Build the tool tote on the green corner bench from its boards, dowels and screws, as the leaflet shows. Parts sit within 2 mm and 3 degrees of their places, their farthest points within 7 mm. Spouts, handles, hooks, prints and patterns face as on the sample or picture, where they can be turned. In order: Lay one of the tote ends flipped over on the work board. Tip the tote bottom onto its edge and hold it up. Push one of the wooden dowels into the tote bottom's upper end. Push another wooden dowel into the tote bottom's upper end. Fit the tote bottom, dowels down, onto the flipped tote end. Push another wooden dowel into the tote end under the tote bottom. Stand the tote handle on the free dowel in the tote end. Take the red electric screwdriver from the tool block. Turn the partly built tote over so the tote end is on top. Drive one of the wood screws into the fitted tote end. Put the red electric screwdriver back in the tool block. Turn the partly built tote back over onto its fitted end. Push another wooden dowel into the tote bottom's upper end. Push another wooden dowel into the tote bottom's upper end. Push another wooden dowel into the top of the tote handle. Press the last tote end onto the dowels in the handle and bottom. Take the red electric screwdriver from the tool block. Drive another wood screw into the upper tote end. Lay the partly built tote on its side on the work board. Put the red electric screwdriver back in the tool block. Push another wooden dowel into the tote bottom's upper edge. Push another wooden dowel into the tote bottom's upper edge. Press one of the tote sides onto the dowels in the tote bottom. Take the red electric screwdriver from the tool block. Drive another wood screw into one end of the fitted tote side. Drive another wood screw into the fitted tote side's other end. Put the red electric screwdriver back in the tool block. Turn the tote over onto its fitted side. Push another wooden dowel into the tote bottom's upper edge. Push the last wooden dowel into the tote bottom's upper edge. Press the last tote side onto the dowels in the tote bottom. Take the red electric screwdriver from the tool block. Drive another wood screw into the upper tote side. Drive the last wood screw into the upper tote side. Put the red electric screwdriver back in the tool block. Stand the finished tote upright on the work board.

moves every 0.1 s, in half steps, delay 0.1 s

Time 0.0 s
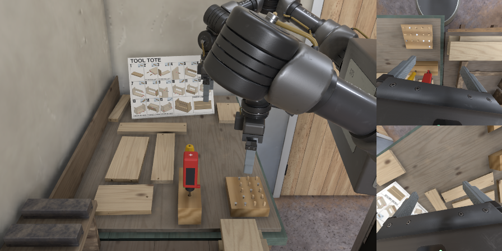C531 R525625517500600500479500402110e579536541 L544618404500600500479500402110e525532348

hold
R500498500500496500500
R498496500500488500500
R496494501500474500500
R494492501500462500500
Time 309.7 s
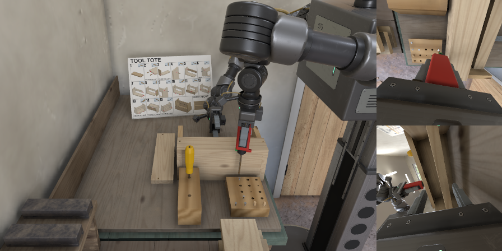C531 R535663503501509400500600509063e571603599 L549634447497600500519500598042e534536396

hold
hold
L503508497
L505516497
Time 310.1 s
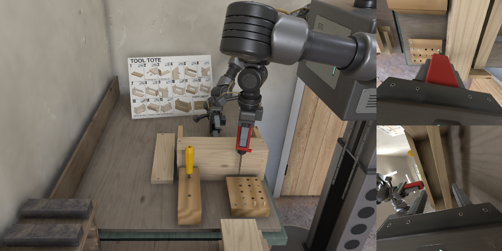C531 R535663503500509400499600509063e571604599 L549634447497600500519500598042e534536396

L505518497
L502514500
L502512500500502500500
L500510500
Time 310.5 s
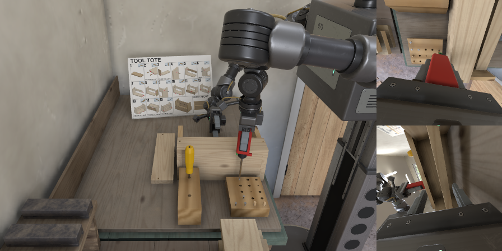C531 R535663503500509400499600509063e571604599 L550637447497600500519500598042e533539397

hold
hold
hold
hold
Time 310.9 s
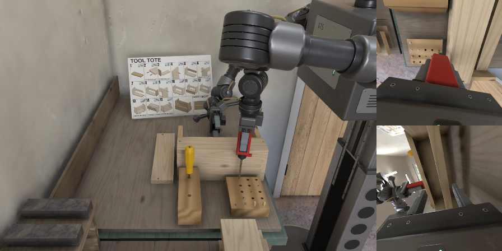C531 R535663503500509400499600509063e571604599 L550638447497600500520500598042e533540397

hold
R500500500
hold
hold
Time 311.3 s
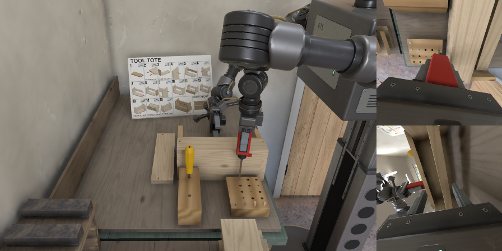C531 R535663503500509400499600509063e571604599 L550638447497600500520500598042e533540397

L500496500
L502486500
L500470500
L500458500e509458496
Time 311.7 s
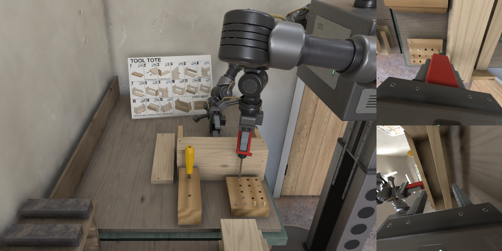C531 R535663503500509400499600509063e571604599 L550637447497600500520500598042e533539397

L502444500e513448493
L497432503e516440490
L477422509e520436487
L458418516e522436489
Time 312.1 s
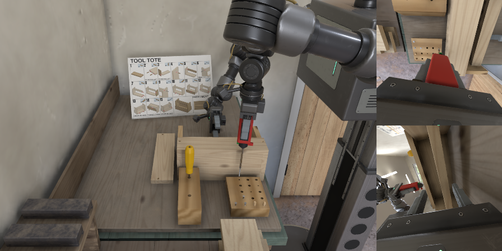C531 R535663503500509400499600509063e571604599 L550627447497600500520500598042e536530395

L441412521e525438492
L433410523e524442499
L427414529e523448511
L419420533e518456525
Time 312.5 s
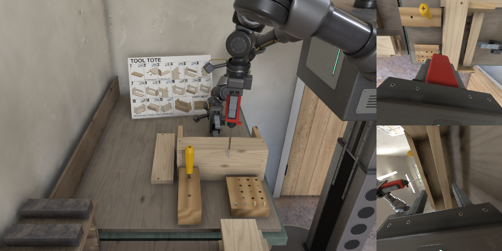C531 R535663503500509400499600509063e571604599 L539610451497600500520500598042e540518394

L410438539e512470542
L403454542e507480558
L396472546e502496573
L396486548e498510584
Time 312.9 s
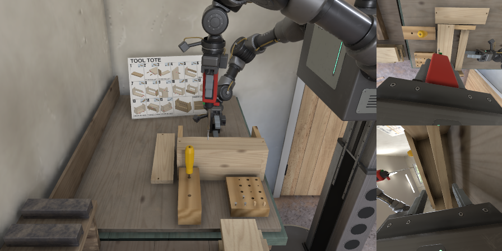C531 R535663503500509400499600509063e571604599 L519596460498600500520500598042e543511402

L400502547e496522591
L409512543e496530593
L441526528e494534563
L472536512e492530528
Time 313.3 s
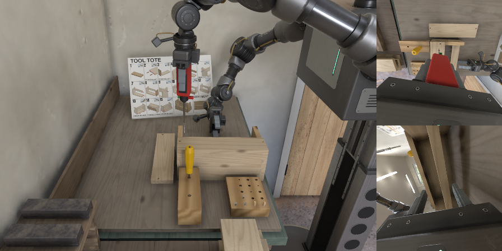C531 R535663503500509400499600509063e571604599 L500596469498600500520500598042e542515420

L492528502e494520508
Le498508500
hold
hold
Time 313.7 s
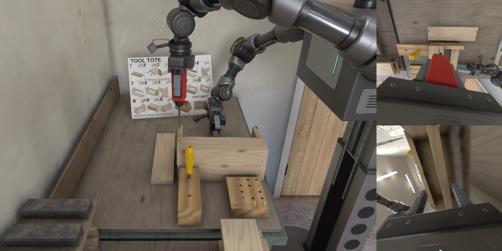C531 R535663503500509400499600509063e571604599 L497601469497600500520500598042e541519424

hold
L500510502
L500520500502498500500
L500524500
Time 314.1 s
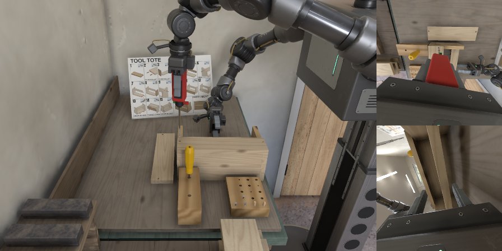C531 R535663503500509400499600509063e571604599 L497602470497600500520500598042e541519424

L500518500
L502516500
L502514500
hold
